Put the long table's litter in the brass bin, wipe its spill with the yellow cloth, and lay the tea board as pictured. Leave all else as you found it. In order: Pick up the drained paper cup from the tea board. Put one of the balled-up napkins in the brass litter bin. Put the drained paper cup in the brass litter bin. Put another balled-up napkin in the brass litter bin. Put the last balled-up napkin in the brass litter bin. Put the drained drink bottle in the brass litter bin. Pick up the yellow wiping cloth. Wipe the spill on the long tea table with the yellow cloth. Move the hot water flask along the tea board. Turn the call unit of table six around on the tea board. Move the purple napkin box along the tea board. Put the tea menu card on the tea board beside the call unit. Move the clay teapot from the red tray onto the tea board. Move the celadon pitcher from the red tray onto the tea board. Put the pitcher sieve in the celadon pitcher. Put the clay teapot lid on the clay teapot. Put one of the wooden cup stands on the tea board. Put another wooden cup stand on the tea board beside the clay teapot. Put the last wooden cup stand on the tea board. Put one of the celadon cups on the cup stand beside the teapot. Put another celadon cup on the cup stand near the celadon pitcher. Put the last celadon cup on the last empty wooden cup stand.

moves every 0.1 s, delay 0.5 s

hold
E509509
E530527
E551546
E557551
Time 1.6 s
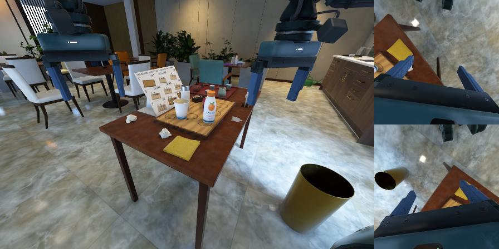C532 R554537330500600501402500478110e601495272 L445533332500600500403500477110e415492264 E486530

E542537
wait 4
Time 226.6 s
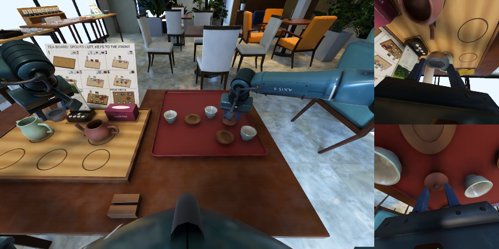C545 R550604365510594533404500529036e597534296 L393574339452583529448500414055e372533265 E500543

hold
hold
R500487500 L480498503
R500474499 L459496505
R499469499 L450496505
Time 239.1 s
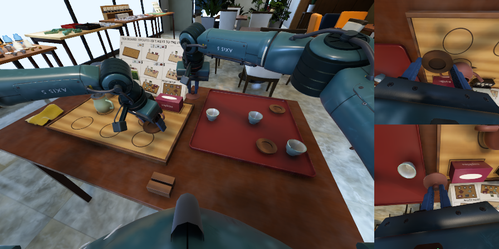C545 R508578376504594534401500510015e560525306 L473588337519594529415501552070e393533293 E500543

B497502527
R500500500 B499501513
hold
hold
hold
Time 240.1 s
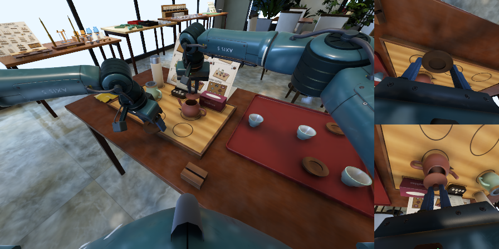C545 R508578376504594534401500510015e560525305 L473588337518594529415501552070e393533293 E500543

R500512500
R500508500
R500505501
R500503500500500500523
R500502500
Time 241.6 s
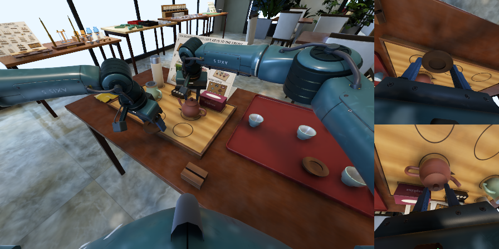C545 R507587377503594534400500510038e559530307 L473588337519594529415501552070e393533293 E500543

R543509471495516501500 L472501541501485500500
R543510470495516501507 L472501540500485501500
R543509471496516501500 L473501540500486500500
R543509471496516501508 L472501540501486500500
R543509471496516502500 L472501540501485500500
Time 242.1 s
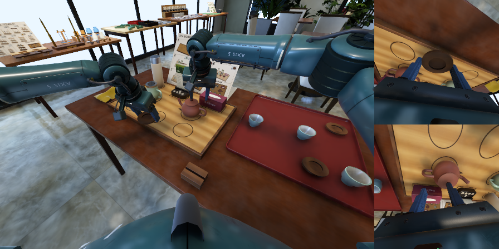C545 R518582367507595529403500525057e573524304 L462588353512594532406501534070e394534293 E500543

R542509470496516502508 L473500540501485500500
R542509471496516502500e535501477 L473500539501486500500
R542509471496515502507 L474502537501486500500
R541509471496515503500 L481506528500489501500
R542509471496516503507 L489509518500493501500
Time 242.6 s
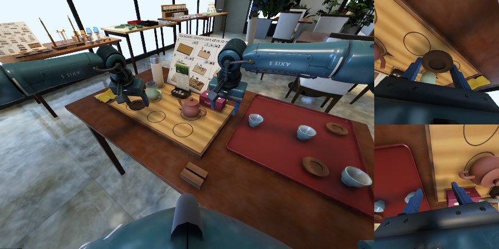C545 R541587350511597520415499552072e595525295 L447589376503594534400500507070e400536298 E500543

R541509471496516503500 L495509509501496501500
R541509471497515503500 L498508503501498500500
R541509472497515503500 L499505501
R540508472497515503500
R540509472498516503500
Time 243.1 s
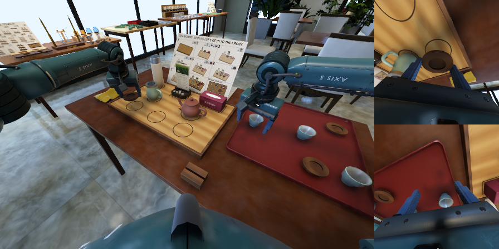C545 R564591334511599510434499575094e614528279 L436592392495594533401500485070e411538304 E500543

R541509472498516503500
R541509472498515503500
R539508473498514504500
R530506479499511503500
R520504486499508502500
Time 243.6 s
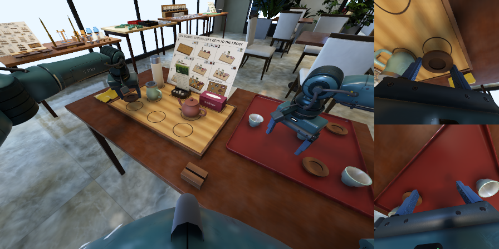C545 R586596318506600503458500591094e629535257 L435594393495594534401500484070e412540305 E500543

R512503492499505501500
R508502495499503500500
R504501498500502500500
R502500499
hold
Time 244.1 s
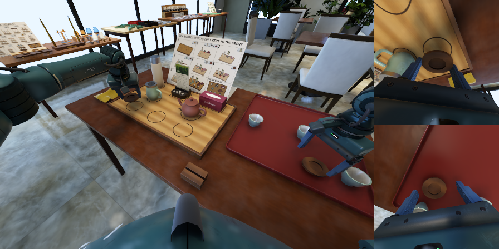C545 R603600305500600500481500598094e634542236 L435594393495594534401500484070e412540305 E500543

hold
hold
L501508502
L503516503
L503520503
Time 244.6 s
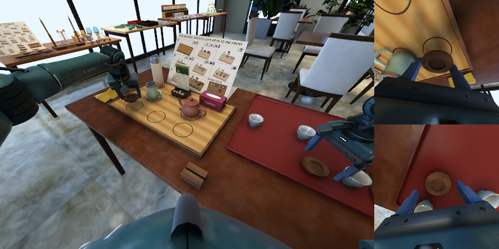C545 R606600304500600500484500599094e634543234 L435594393495594534401500484070e412540305 E500543

L501519502
L500514501
L500509500
L500505500
L500503500500500500524
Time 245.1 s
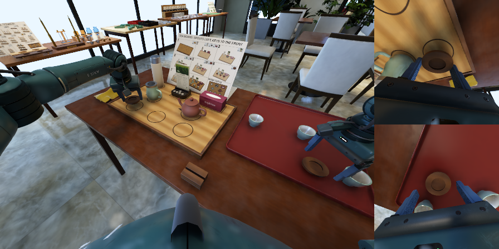C545 R606600304500600500484500599094e634543234 L436600394495594534401500484070e414542305 E500543

hold
hold
L500501500
hold
hold
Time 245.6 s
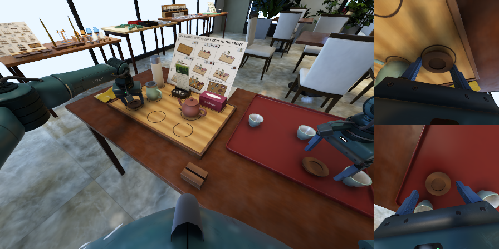C545 R606600304500600500484500599094e634543234 L436604395495594534401500484070e414545306 E500543

hold
hold
R500511502 L501480495
R501520504 L501461491
R501518503500500499500 L501452494
